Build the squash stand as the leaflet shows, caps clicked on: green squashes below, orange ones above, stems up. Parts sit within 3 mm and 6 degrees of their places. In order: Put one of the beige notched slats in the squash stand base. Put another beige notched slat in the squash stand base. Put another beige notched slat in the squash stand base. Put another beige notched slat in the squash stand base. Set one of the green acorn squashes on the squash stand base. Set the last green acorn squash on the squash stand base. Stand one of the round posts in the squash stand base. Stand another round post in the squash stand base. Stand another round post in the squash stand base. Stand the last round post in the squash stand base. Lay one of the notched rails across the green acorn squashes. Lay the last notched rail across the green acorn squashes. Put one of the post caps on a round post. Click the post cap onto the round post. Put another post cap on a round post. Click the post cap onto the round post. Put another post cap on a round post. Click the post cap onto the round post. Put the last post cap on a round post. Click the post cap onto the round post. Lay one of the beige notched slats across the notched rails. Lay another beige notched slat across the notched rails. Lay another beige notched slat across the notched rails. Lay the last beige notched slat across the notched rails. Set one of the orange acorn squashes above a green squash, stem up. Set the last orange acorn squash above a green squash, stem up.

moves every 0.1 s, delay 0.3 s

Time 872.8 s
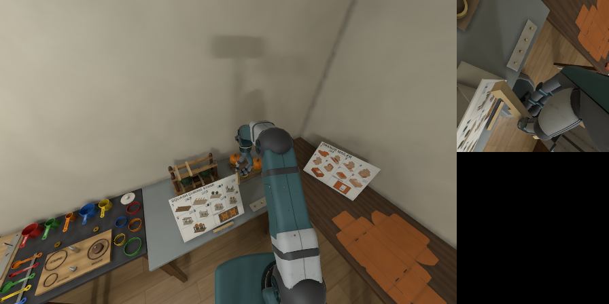C543 R515669389444575464582557489012t515532624i524558626m507561625e533570326

B560504555
B554503549
B546503540
R501499499 B537502532
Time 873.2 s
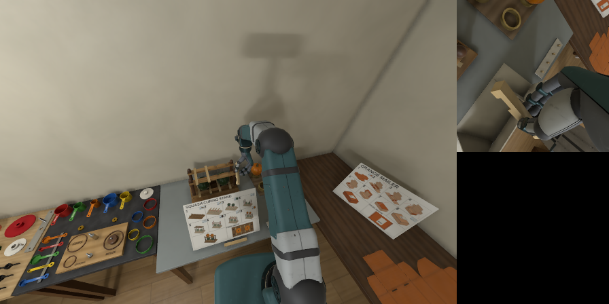C543 R515670389444575464582557489012t515532624i524558626m507561625e533570327

B528502524
R502499498 B518501514
B508501506
hold
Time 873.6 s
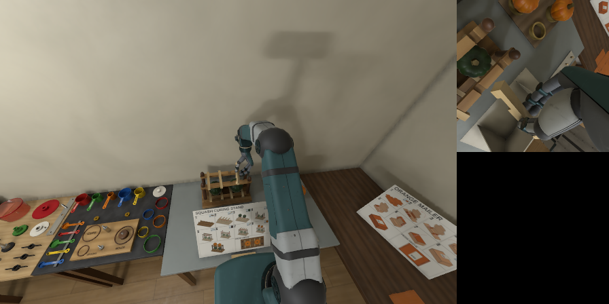C544 R515670389444575464582556489012t515532624i524558626m507561625e532570328

hold
R501499499
hold
hold
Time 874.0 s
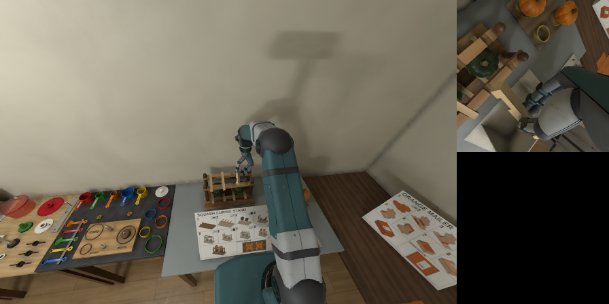C543 R516670389444574464582557489012t515532624i524558626m507561625e531570330

hold
hold
R502498499502498501500 B500500500
R505498498504495503500
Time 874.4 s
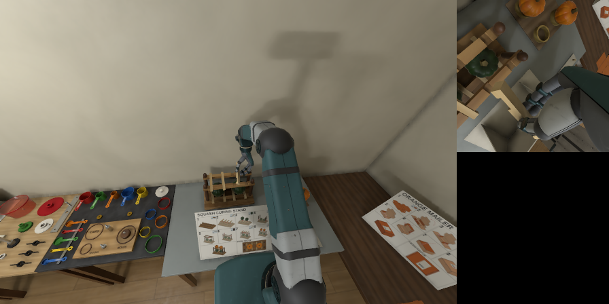C543 R516670389444574464582557489012t515532624i524558626m507561625e532570330

R510499496507490505500
R515502494509487506500
R519505492511486506500
R522509490512486505500t501505499i499495498m499499500
